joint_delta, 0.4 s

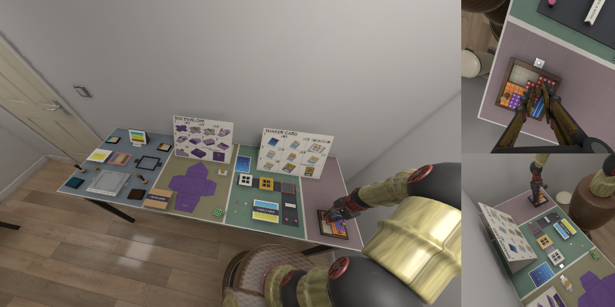R joints 39 8 49 97 0 25 26, 391 -292 46, 0 0 -100, 90 43 0, 20. Torso joints 300. Base. Camera 50 201 926, 61 11 -78, 18 -98 0

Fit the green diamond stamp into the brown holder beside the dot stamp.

R487437472538507550507517 B500500500
